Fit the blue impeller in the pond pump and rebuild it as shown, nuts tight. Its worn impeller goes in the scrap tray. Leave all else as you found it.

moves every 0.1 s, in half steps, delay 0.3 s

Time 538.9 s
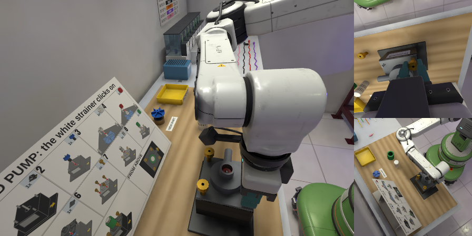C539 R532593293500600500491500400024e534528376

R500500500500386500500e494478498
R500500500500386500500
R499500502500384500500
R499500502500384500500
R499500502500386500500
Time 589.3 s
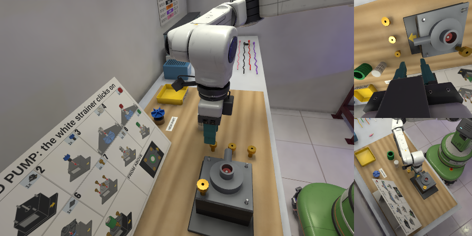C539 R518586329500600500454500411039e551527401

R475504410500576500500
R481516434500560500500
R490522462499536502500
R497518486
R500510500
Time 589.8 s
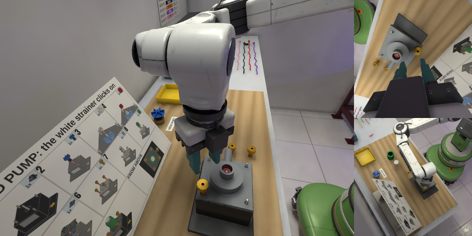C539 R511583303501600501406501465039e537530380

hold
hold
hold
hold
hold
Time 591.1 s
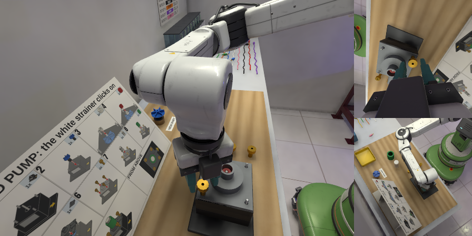C539 R510592300500600500403500475039e537535378

R501498498500500500472
hold
R500500500
hold
hold
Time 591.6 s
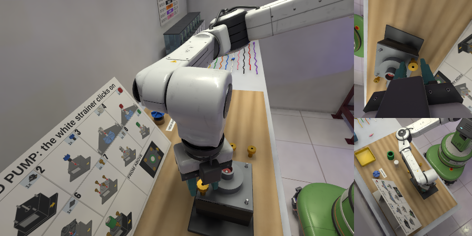C539 R510593300500600500403500475035e537535378

hold
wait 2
R500500500500454500500
R500500500500408500500
R500500500500386500500
R500500500500386500500
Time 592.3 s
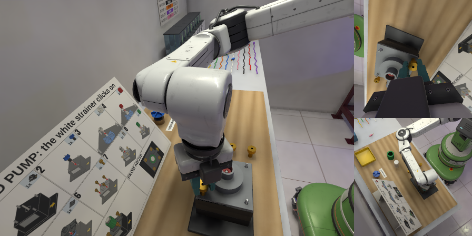C539 R510593300500600500404500472024e537535378

R500500500500386500500e494480500
R500500500500384500500
R500500500500384500500
R500500500500386500500
R500500500500386500500
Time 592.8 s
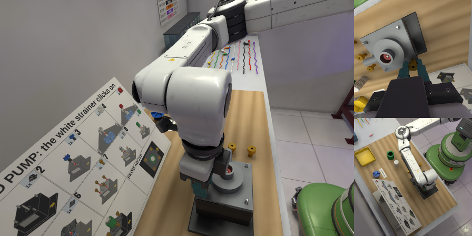C539 R510593300500600500473500404024e535528378

R500500500500384500500
R500500500500384500500e497486501
R500500500500386500500
R500500500500386500500
R500500500500384500500
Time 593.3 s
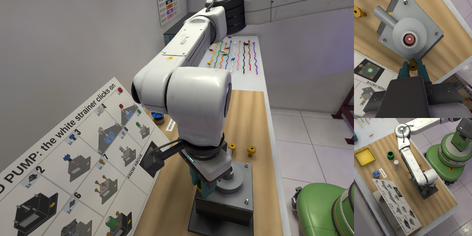C539 R510593300500600500570500429024e534523378

R500500500500384500500
R500500500500386500500e498490499
R500500500500386500500
R500500500500384500500
R500500500500384500500
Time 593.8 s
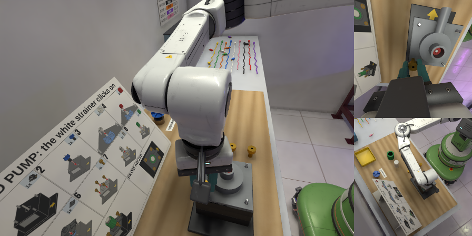C539 R510593300500600500597500524024e533519378

R500500500500386500500
R500500500500386500500e498494495
R500500500500384500500
R500500500500384500500
R500500500500392500500
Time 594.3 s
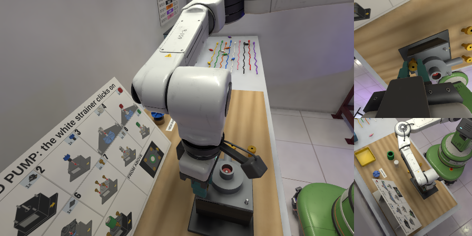C539 R510593300500600500528500596024e533515377

R500500500500432500500
R500500500500474500500
hold
hold
R500500500500500500510
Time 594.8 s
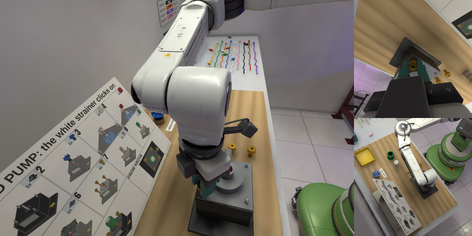C539 R510593300500600500449500586024e532514377

R500500500500500500509
hold
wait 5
R500498500500508500500
R500498500500546500500
R500500500500588500500e501512498
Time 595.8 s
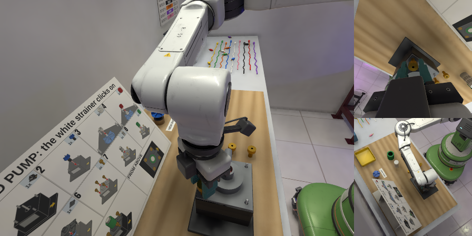C539 R510593300500600500448500585033e532514377

R502500501500610500500
R502500501500614500500
R500498500500614500500
R500500500500616500500
R500500500500616500500e503516503
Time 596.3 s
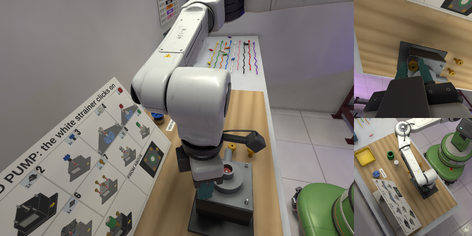C539 R510593300500600500509500600033e533515377

R500500500500614500500
R501498498500614500500
R501498498500616500500
R502500501500616500500
R499500502500614500500e505518504
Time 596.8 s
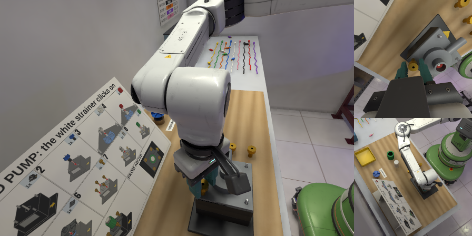C539 R510593300500600500585500552033e533518378

R500498500500614500500
R500500500500614500500
R502500501502614501500
R500500500502616501500e504522499
R501498498500616500500
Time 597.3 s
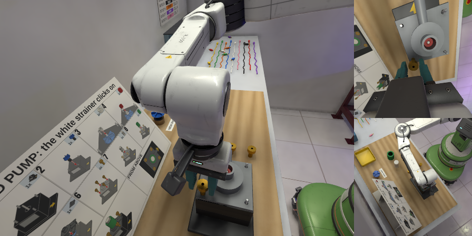C539 R510593300500600500583499444033e534523378

R500500500500614500500
R500500500500614500500
R500500500500616500500
R502498501500616500500
R500498500502614501500e505524498
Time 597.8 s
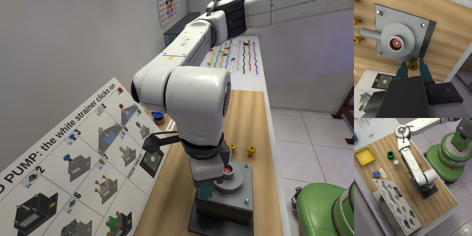C539 R510593300500600500503500400033e535527378

R500500500502614501500
R501500498500606500500
R502500501500568500500
R502500501500526500500
hold
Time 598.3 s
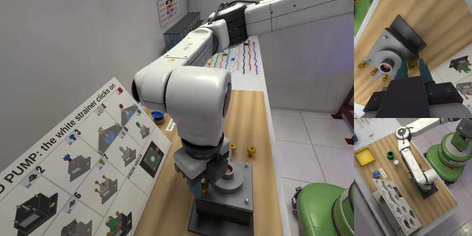C539 R510593300500600500415500447033e537533378

R500498500500500500478
hold
hold
hold
hold
hold
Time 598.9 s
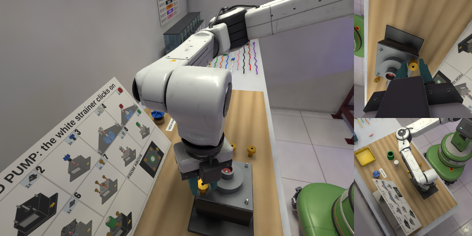C539 R510593300500600500403500475033e537535378

R500500500500492500500
R500500500500454500500
R500500500500412500500
R500500500500390500500
R500500500500386500500
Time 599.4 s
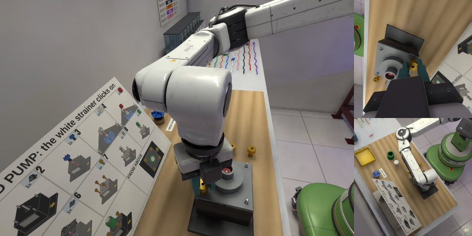C539 R510593300500600500407500462023e537534378

R500500500500386500500e496482501
R500500500500386500500
R500500500500384500500
R500500500500384500500
R500500500500386500500
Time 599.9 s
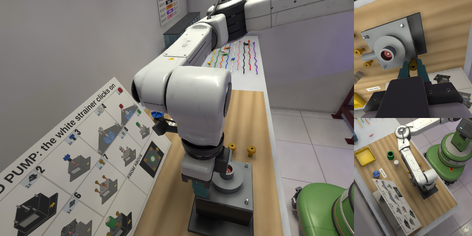C539 R510593300500600500483500401023e535528378

R500500500500386500500
R500500500500384500500e496486499
R500500500500384500500
R500500500500386500500
R500500500500386500500
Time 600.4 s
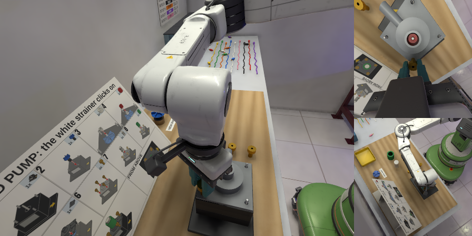C539 R510593300500600500577500436023e534522378

R500500500500384500500
R500500500500384500500
R500500500500386500500e499496497
R500500500500386500500
R500500500500384500500
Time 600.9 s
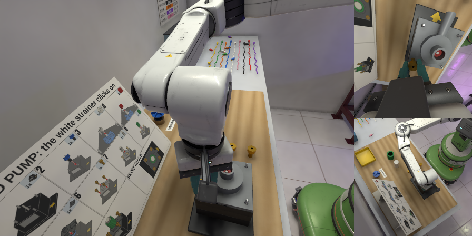C539 R510593300500600500597500525023e533519378

R500500500500384500500
R500500500500386500500
R500500500500386500500
R500500500500384500500
R500500500500392500500
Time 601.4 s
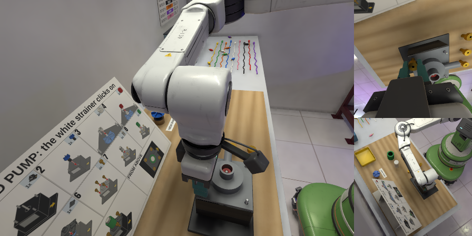C539 R510593300500600500528500596023e533516377

R500500500500432500500
R500500500500474500500
hold
hold
R500500500500500500510
